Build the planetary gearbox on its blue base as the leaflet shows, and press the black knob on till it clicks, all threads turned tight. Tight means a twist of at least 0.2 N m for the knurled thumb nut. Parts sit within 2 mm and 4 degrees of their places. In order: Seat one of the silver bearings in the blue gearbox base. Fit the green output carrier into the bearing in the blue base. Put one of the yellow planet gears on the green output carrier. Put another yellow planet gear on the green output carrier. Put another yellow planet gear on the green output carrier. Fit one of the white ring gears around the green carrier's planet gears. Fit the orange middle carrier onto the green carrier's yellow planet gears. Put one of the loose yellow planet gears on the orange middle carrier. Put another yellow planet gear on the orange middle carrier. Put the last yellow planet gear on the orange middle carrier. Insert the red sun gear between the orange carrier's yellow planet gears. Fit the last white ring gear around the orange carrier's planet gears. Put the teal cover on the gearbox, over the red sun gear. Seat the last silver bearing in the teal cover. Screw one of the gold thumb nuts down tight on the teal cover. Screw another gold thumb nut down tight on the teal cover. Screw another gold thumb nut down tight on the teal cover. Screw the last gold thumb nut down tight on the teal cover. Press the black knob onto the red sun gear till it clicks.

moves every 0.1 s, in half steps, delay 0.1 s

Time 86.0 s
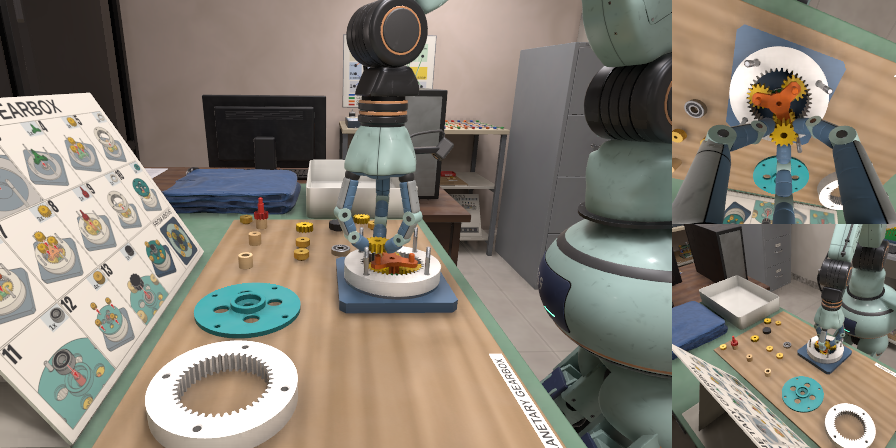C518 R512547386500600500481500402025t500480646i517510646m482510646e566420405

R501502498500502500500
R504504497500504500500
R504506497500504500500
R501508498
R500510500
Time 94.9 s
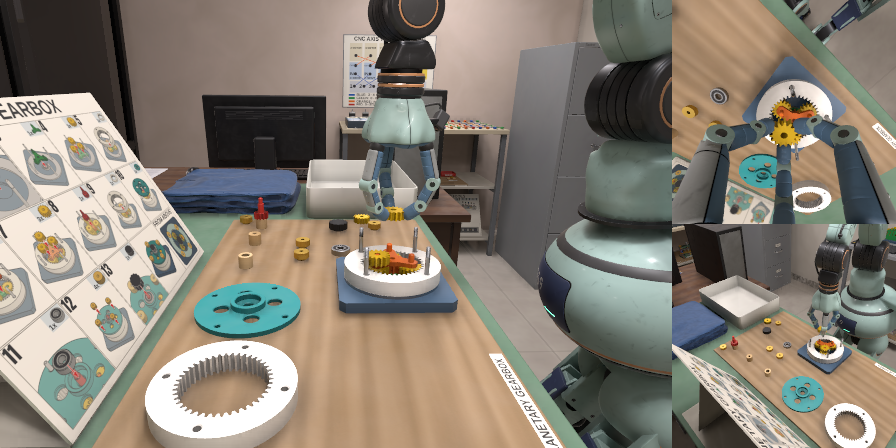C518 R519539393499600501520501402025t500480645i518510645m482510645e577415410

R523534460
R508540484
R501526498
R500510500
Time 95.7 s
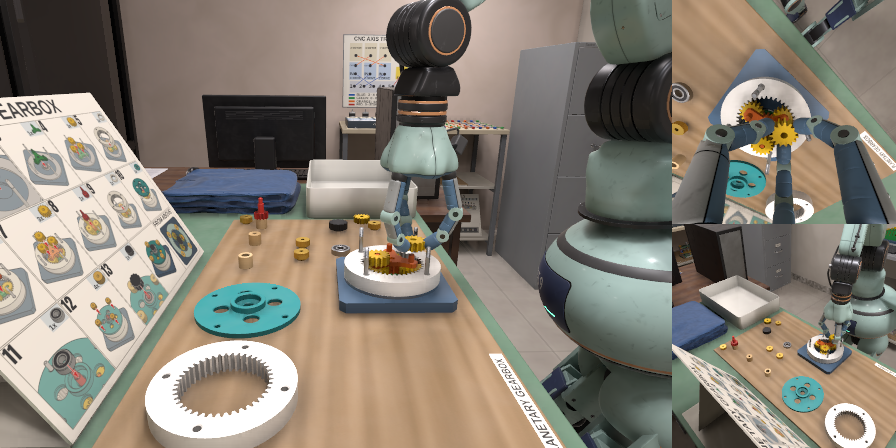C518 R523547386500600500524500403025t500480645i518510645m482510645e574416406

R500504500500492500500
R500508500
R500510500500498500500
R500510500
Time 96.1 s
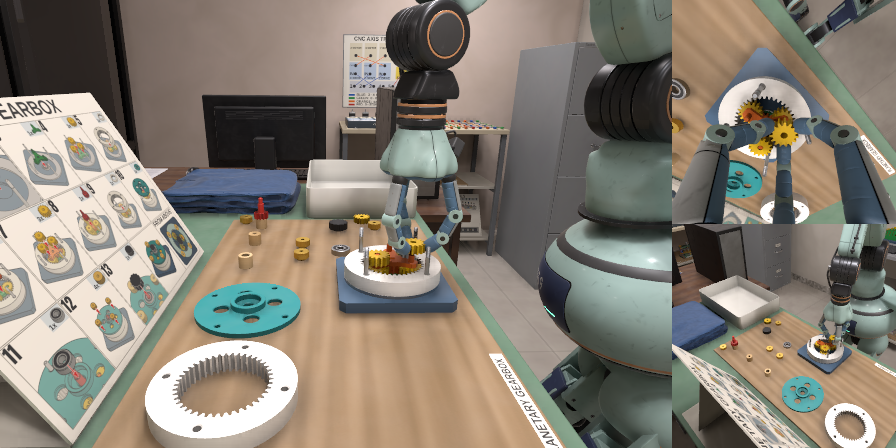C518 R523548386500600500528500404025t500480645i518510645m482510645e573417406

R500510500
R500510500
R500510500
R500510500
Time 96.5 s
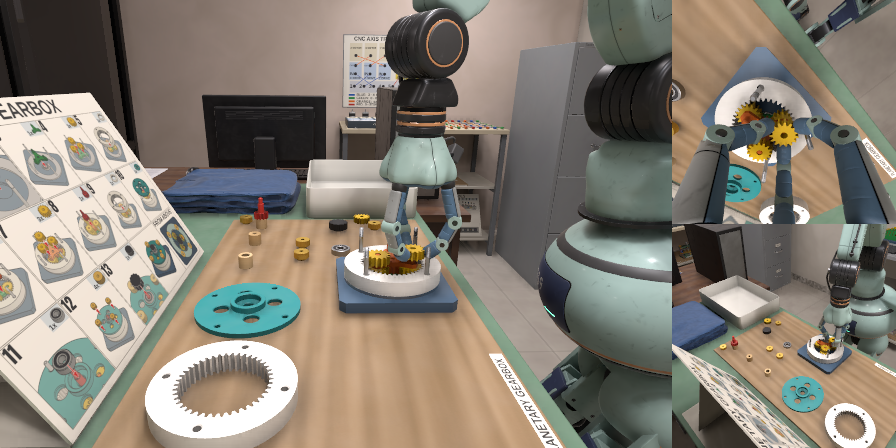C518 R523550386500600500528500404025t500480645i518510645m482510645e571418406

R500508500
R500508500
R500508500
hold
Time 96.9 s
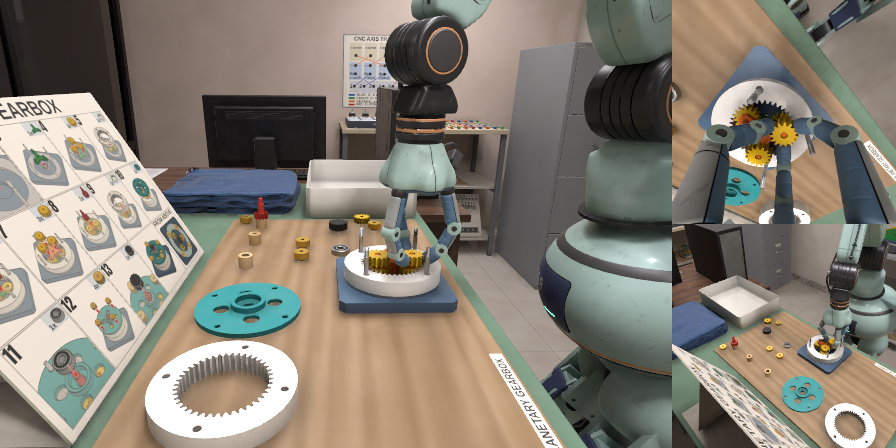C518 R523552386500600500528500404025t500480645i518510645m482510645e569418405

hold
Rt500504498i494496497m505497498
Rt500502499i498498499m502499499
Rt500499500i501501500m499501500
Rt500497500i503502500m497502500
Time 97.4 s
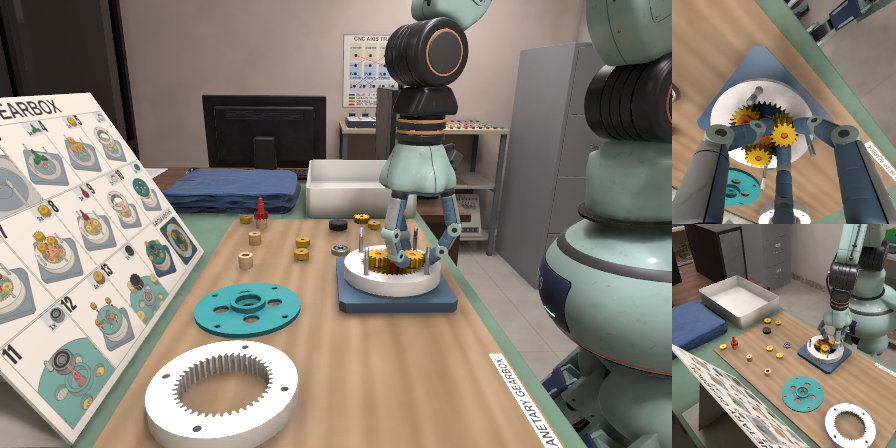C518 R523552386500600500528500404026t500479645i518511645m482510645e569418405

Rt500495500i504502500m496502500
hold
Rt500497501
Rt500497501i503501501m498501501
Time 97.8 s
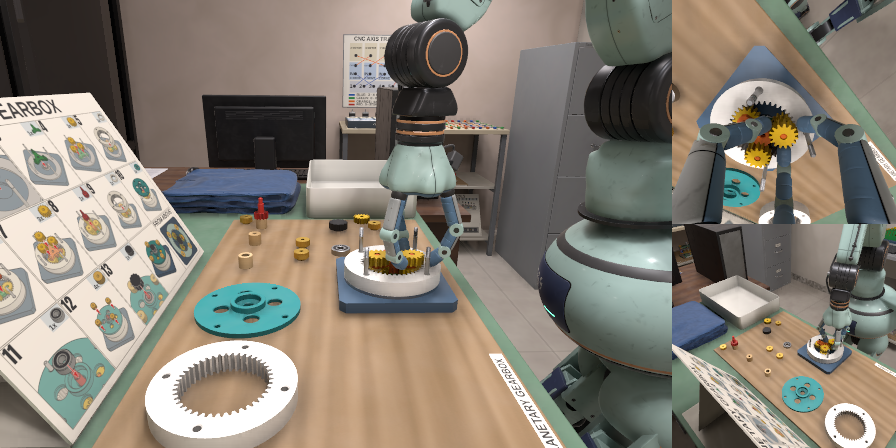C518 R523552386500600500528500404035t500475645i522513646m478513645e569419405

Ri502501501m498502501
Rt500498501i502501501
R500498500m498501501
R500486500i501501500
R500472500t500499500
R500454500
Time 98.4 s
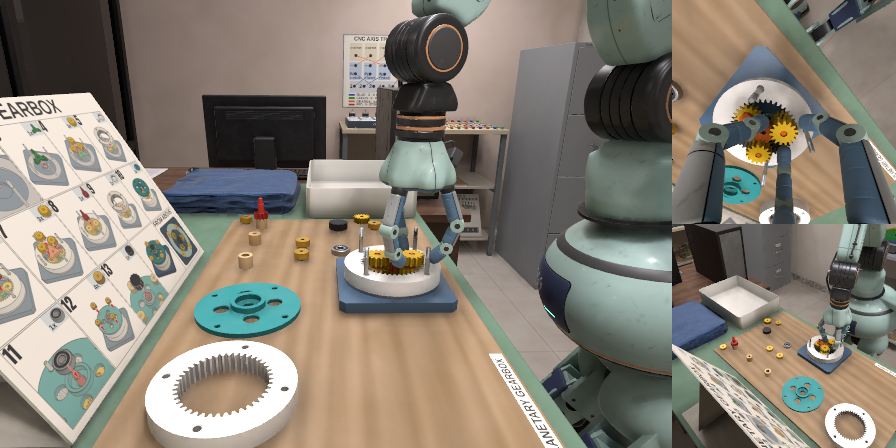C518 R523549386500600500528500404041t500472647i525514647m475514646e571417406

R498440508500504500500t500499500i501501500m499501500
R495450536500516500500
R491470568500528500500
R486486592500540500500
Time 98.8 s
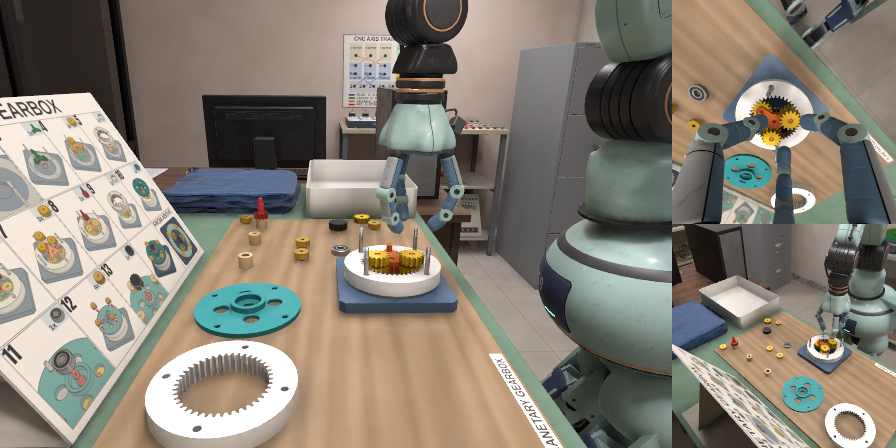C518 R523540391500600500520500402043t500471647i525515647m475515646e579414409

R484494603501546498500
R485498605503550499500
R485502605502552501500
R486504608502556501500
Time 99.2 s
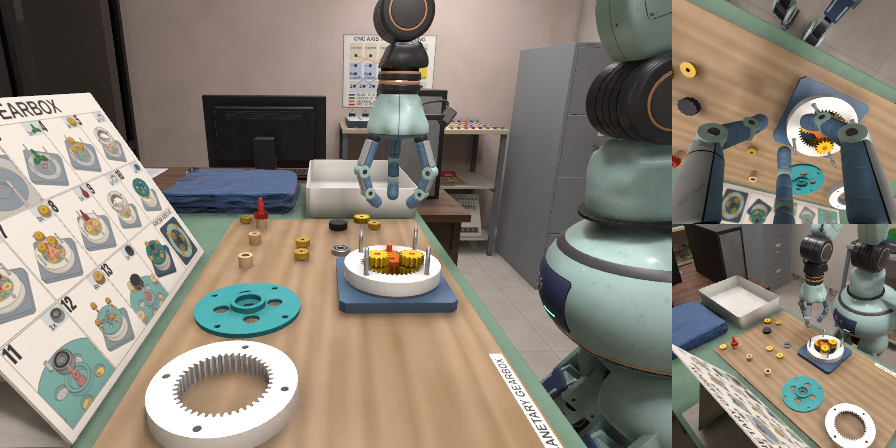C518 R519538416499600499481499402043t500471647i526515647m475515646e580414415

R486506608503558499500
R485508605503556499500
R484512607503556499500
R484514607503554499500
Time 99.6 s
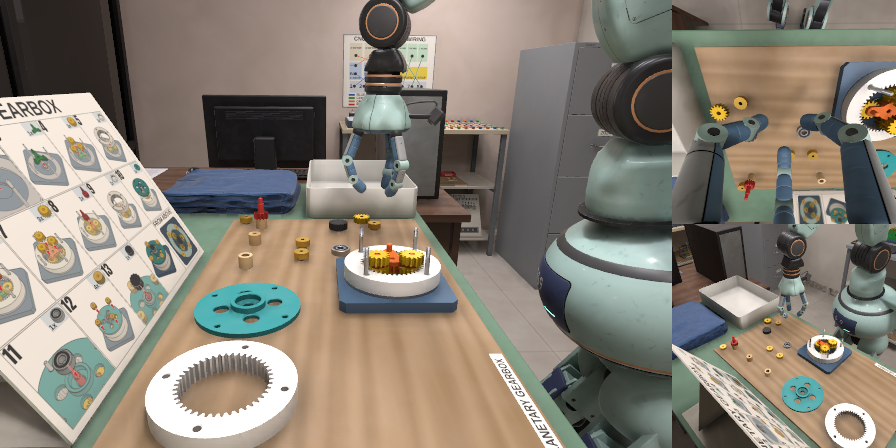C518 R516539436500600499447499415043t500471647i526515647m475515646e576415419

R485518605502550501500
R486522603502546501500
R488528591503540499500
R492544562503528499500
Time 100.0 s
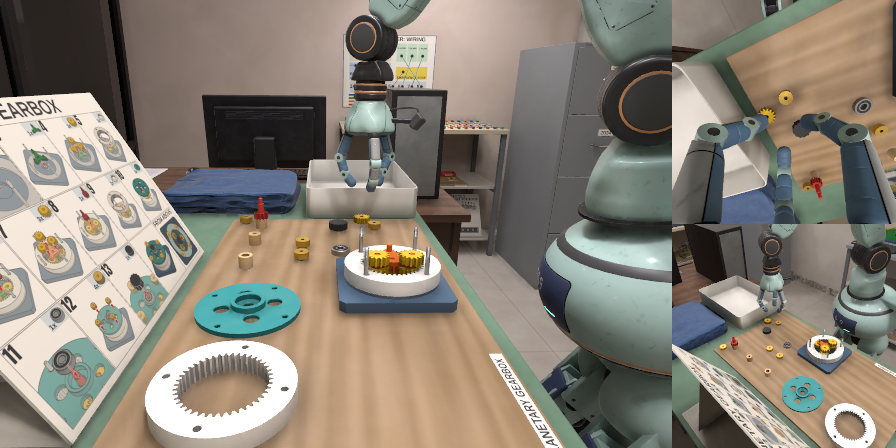C518 R513543459500600499420499440043t500471647i526515647m475515646e569420427

R495560531502514501500
R498562512502506501500
R499552502
R501528498
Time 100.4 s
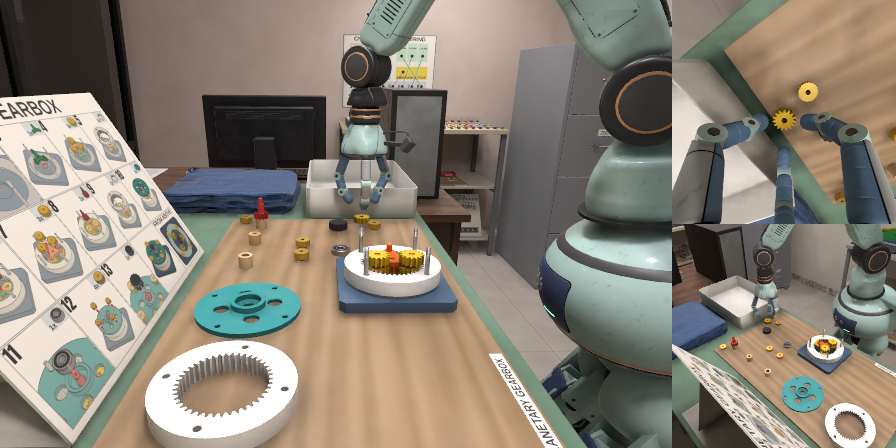C518 R512555465500600500414500448043t500471647i526515647m474515646e561426435

hold
R500500500
hold
R500502500
R497510501500496500500
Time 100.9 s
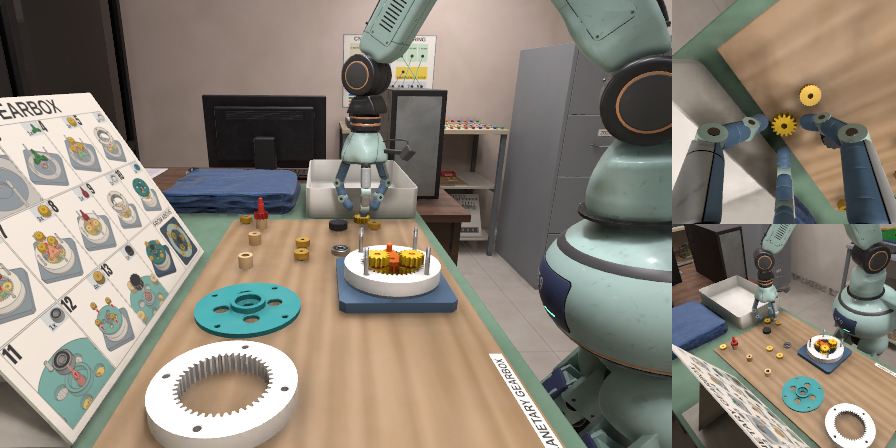C518 R512558465500600500414500448043t500471647i526515647m474515646e559428436

R497516501500494500500
R497518501500496500500
R498518499t500505500i496497500m504497500
R500514500
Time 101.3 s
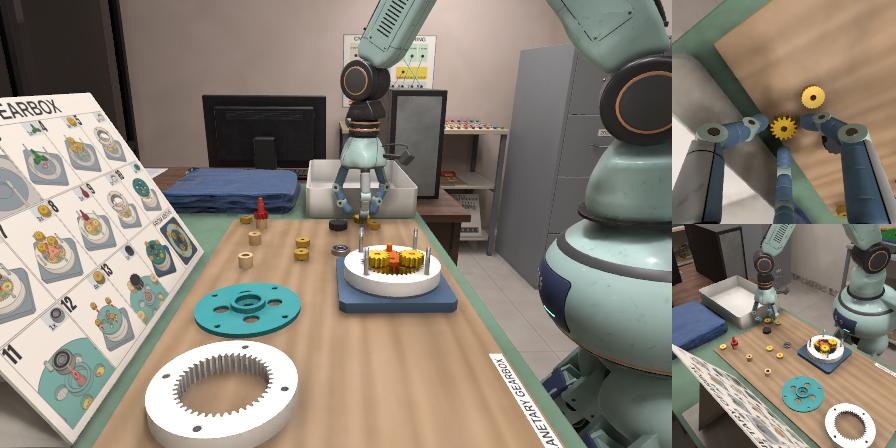C518 R511560465500600500416500446043t500471647i526515647m474515646e557429437

R500508500i496497500
R500504500t500503499i496498499m503498499
Rt500506498i492496497m508496497
Rt500505500i496498500m504498500
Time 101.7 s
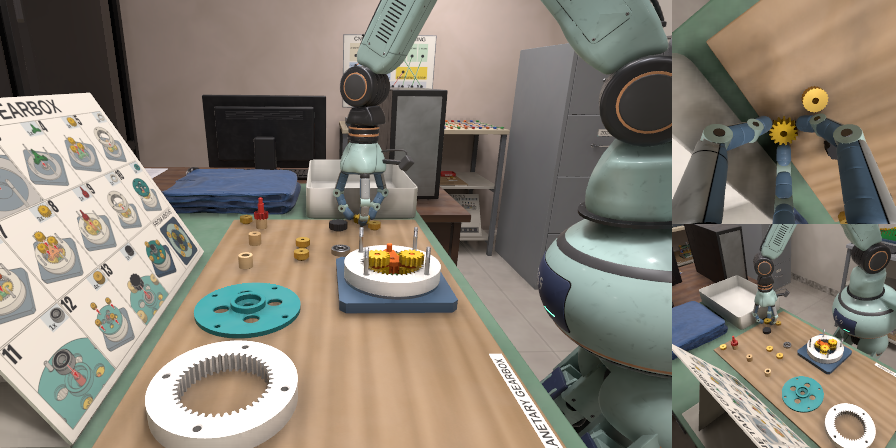C518 R511563465500600500416500446033t500476646i521512646m478512646e556431437

hold
Rt500499500i499500500m500500501
Rt500503498i495497497m505497497
Rt500506496i491494495m509495495
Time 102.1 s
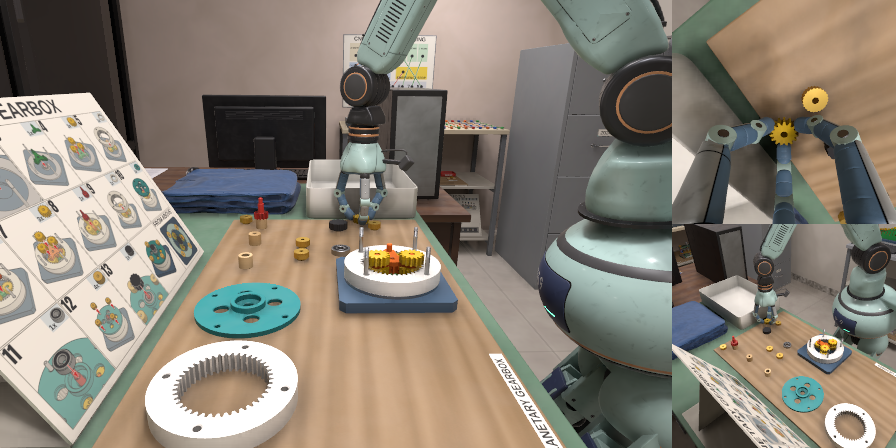C518 R511562465500600500416500446027t500479647i519511647m481511647e556431437

Rt500507497m509495495
hold
Rm507496497
Ri491496496
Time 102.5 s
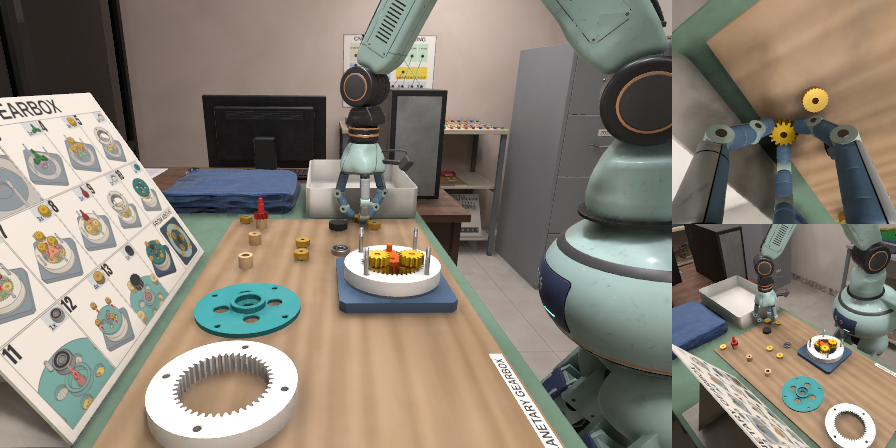C518 R511563465500600500416500446025t500479645i518510645m483510645e555431437

hold
hold
R500492500
R500480500
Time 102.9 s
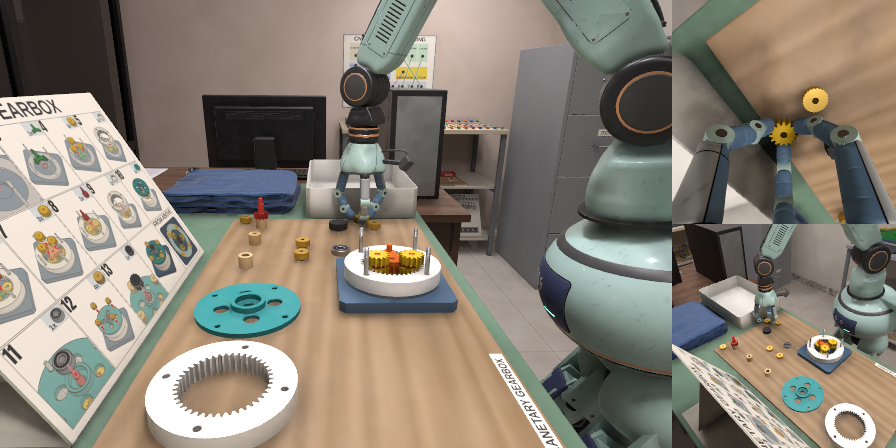C518 R511563465500600500416500446025t500479645i517510645m482510645e555431437

R500462500
R500446500500498500500
R501438489500496500500
R501440473500492500500
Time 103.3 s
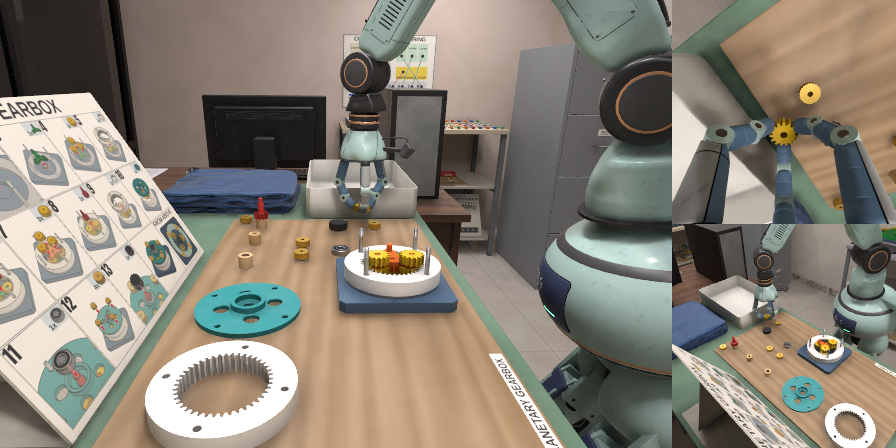C518 R511553465499600500416500445025t500479645i517510645m482510645e562425433

R503454447500484500500
R506470429499478497500
R507480418499474497500
R506484415498470499500
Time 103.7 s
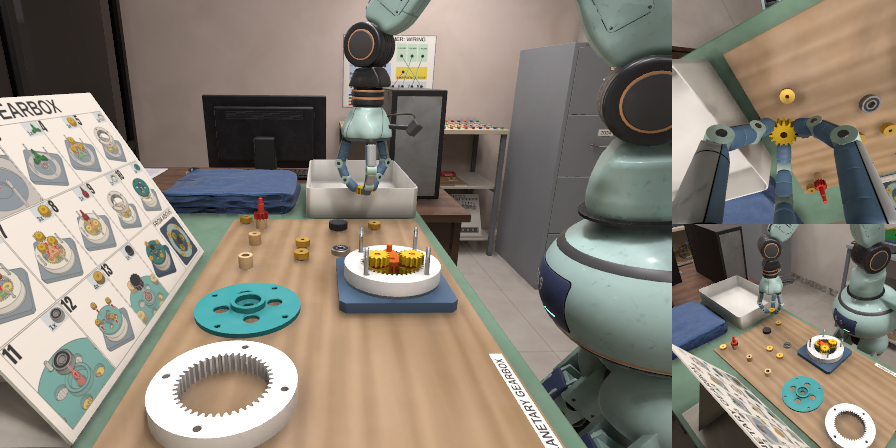C518 R512545455500600500423500437025t500479645i517510645m482510645e567421427

R506486415497468501500
R506488415500468500500
R506490415500466500500
R507492413498464499500
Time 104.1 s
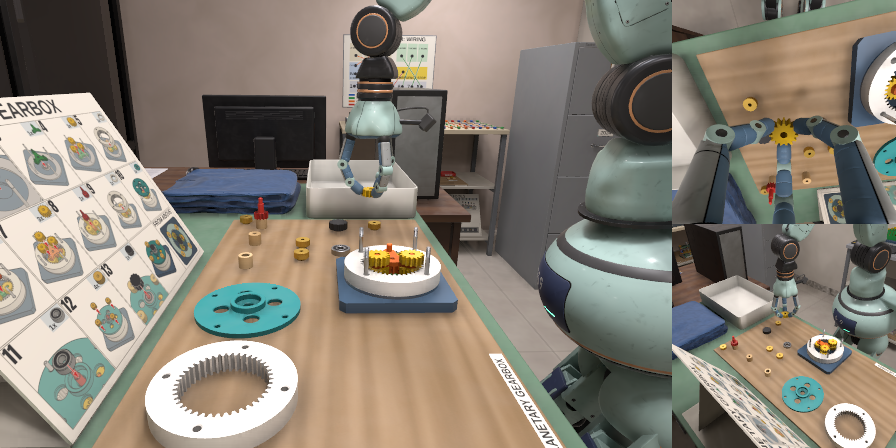C518 R514541436500600501439501420025t500479645i517510645m482510645e573417420

R506494415498466499500
R507498413498466499500
R506500415497468501500
R507502413497470501500
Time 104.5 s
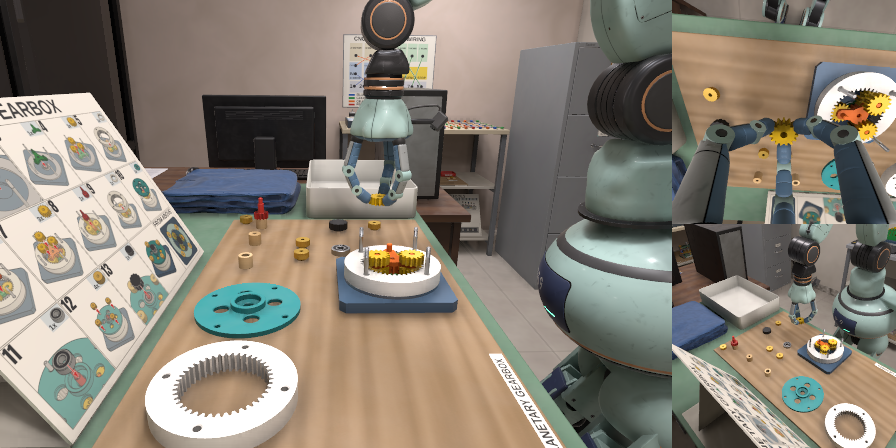C518 R515540417500600501462501407025t500479645i517510645m482510645e576415415

R507506418498476499500
R507514422498478499500
R503528447498484499500
R501534476
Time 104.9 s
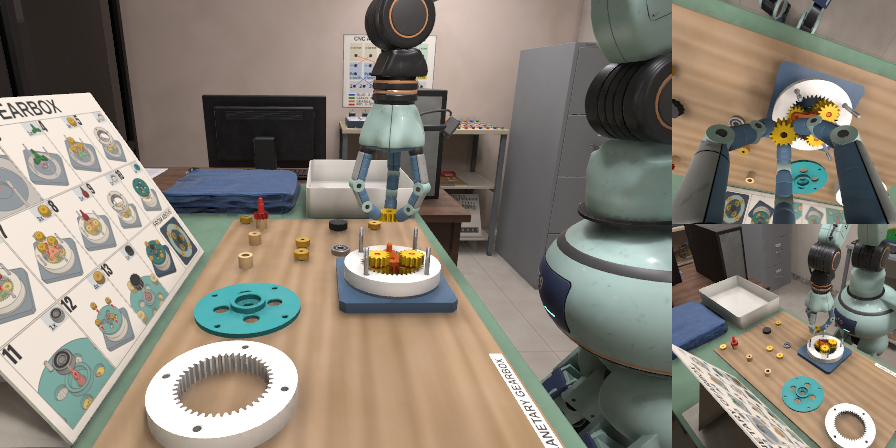C518 R517542398500600501483501402025t500479645i517510645m482510645e574416410

R499524493497498501500
hold
hold
Ri492495497m507495497
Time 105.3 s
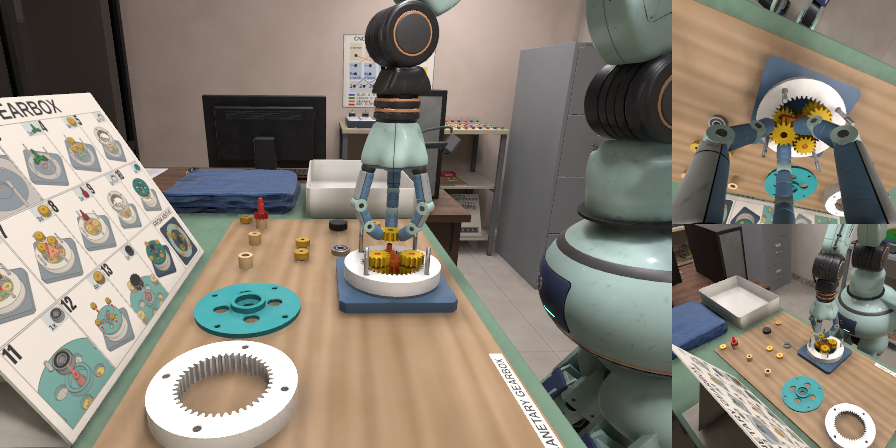C518 R517547396500600500485500401025t500479645i517510645m482510645e571417409

R500502500
R500504500500502500500
R500504500500506500500
R500506500
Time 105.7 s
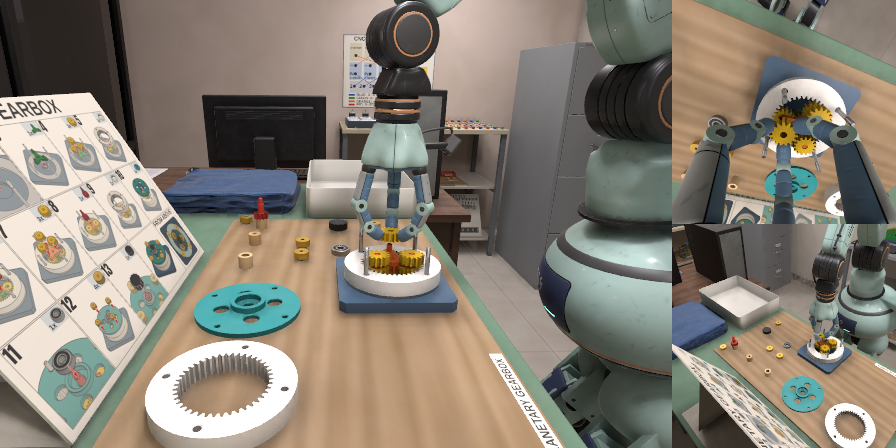C518 R517547396500600500483500401025t500479645i517510646m482510645e571417409

R500508500
R500510500
R500510500
R500510500
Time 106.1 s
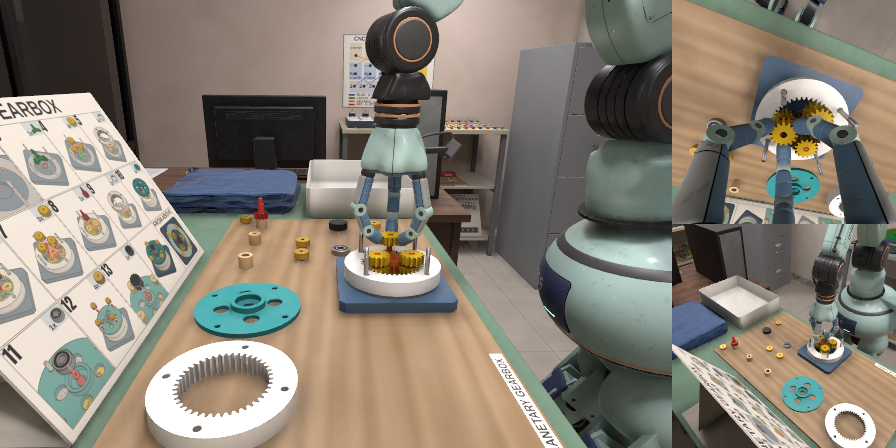C518 R517549396500600500482500402025t500479645i517510646m482510645e570418409

R502510501
R502510501
R500510500
R500508500
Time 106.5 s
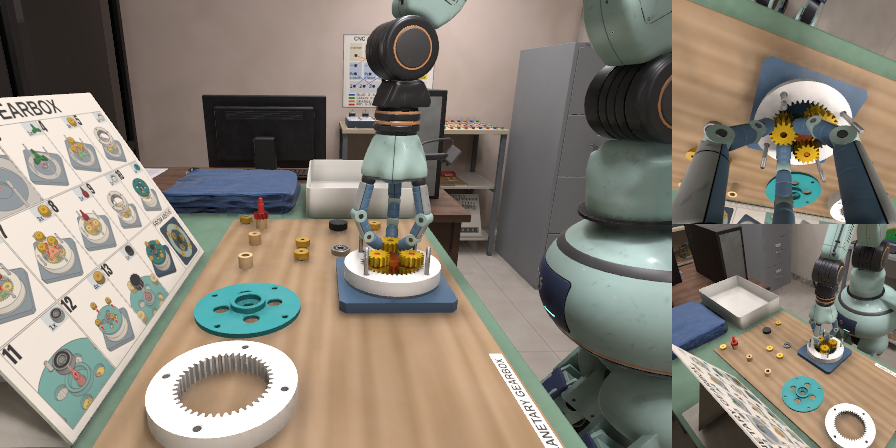C518 R517551396500600500482500402025t500479645i517510646m482510645e568419409

R500506500
R500504500
hold
hold
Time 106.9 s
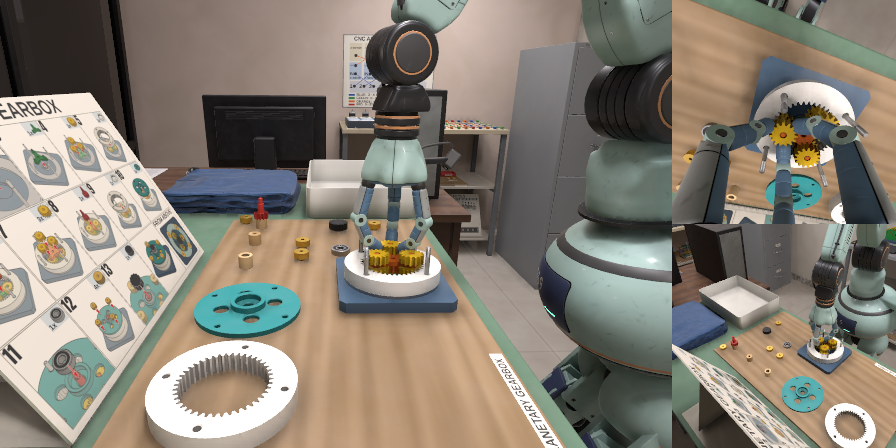C518 R517552396500600500482500402025t500479646i517510645m482510645e567419408

R498502499
Rt500504498i495496497m506497497
R497502501t500501499i498499499m502499499
Rt500499500i501501500m499501500
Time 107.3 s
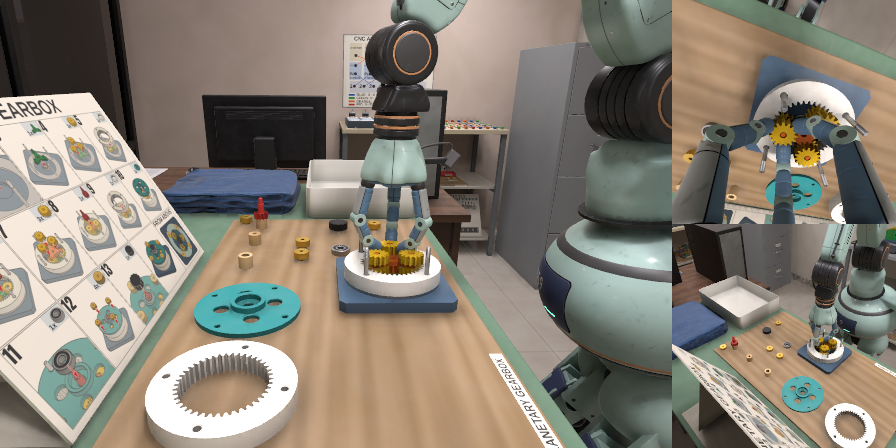C518 R517552396500600500482500402025t500479646i517510645m482510645e567419408

Rt500497500i502502500m497502500
Rt500496500i503503500m496502500
Ri503502500
hold
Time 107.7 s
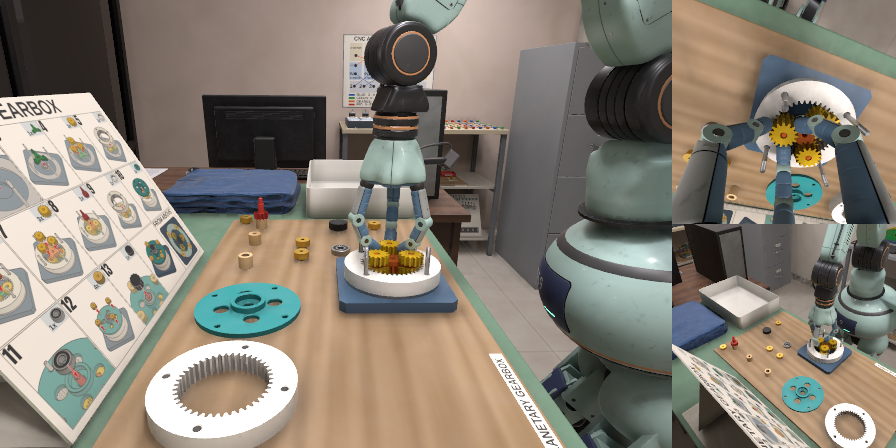C518 R517552396500600500482500402030t500476646i519511645m480511645e567419408

hold
hold
hold
R500498500
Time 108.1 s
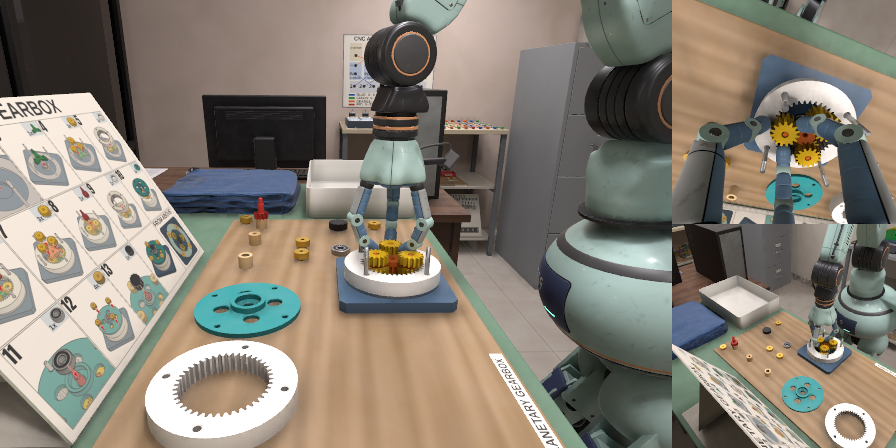C518 R517552396500600500482500402035t500474646i521512645m478512645e567419408

R500488500
R500474500i502501500
R498454499t500499501i502501501m499501501
R493440505501502498500t500503501i498499501m502500501
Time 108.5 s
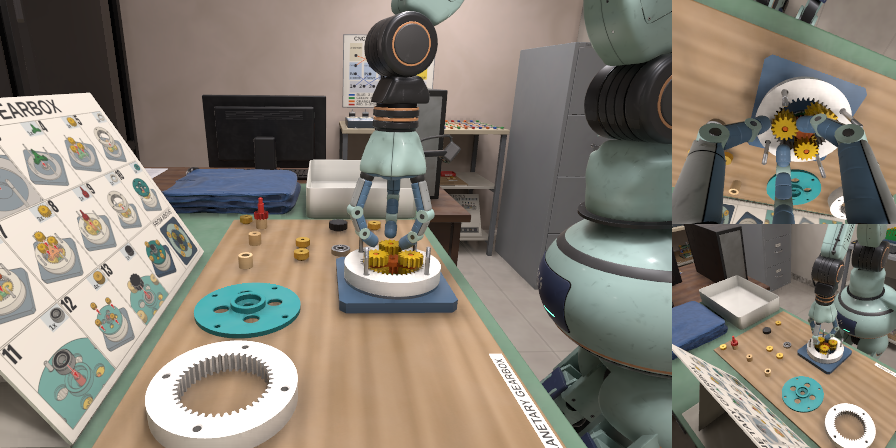C518 R517548396500600500482500402035t500474646i522513645m478512645e569418409

R474450527501508498500
R453468550500514500500t500504500m503499500
R435484567500518500500t500504500i497498500m504498500
R430492574500520500500t500503499i497498499m503498499
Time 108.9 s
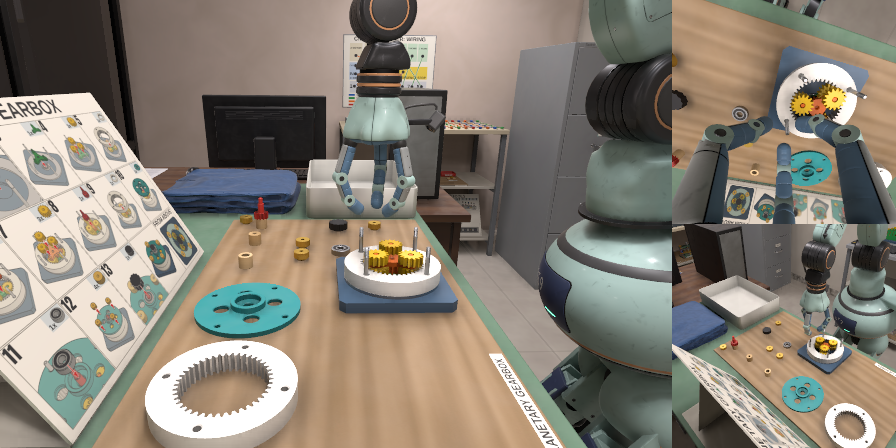C518 R508538406500600500473500404030t500478646i520511646m480512646e571417412

R428496577500522500500t500502500i498499500m502499500
R429498575502524501500t500502499i497498499m503498499
R428502577502524501500t500499501i501501501m499501501
R428504577502524501500t500502499i496498499m503498499
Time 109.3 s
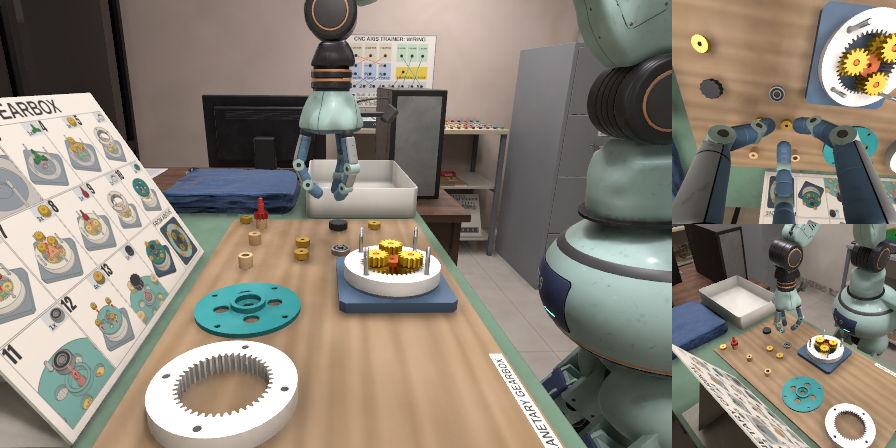C518 R492538422500600499457500410024t500480646i517510646m483510646e561423417

R428506577502526501500t500499501i501501501m499501501
R427506579502526501500
R428510577502524501500m499501501
R428512577502524501500i501500500
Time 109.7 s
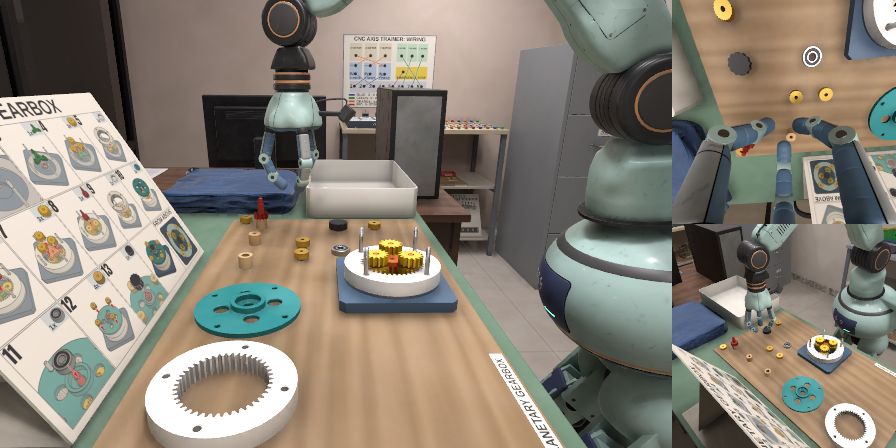C518 R478539437501600500442500418025t500479647i517510647m482510646e552429422

R430516572501520503500
R437522568501518503500
R453528550502514501500
R472530528502510501500
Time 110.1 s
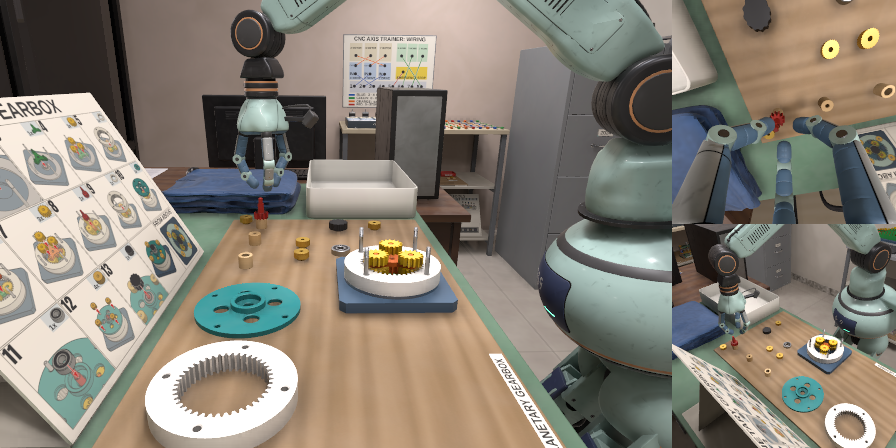C518 R464543452501600500431500428026t500479647i518510647m482511647e540442430

R489520512
hold
R500500500
hold
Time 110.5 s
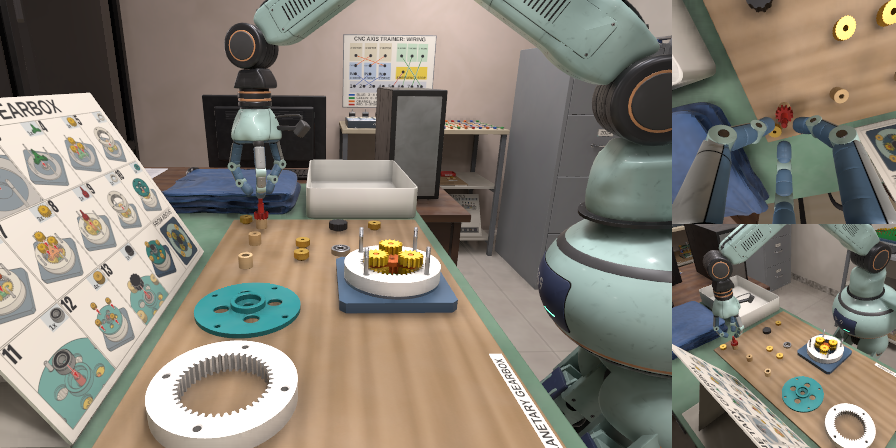C518 R462546455500600500429500430026t500479647i518510647m482511647e537447432

R498500499500502500500
R501502498500514500500
R503504499500526500500
R502506501499532502500
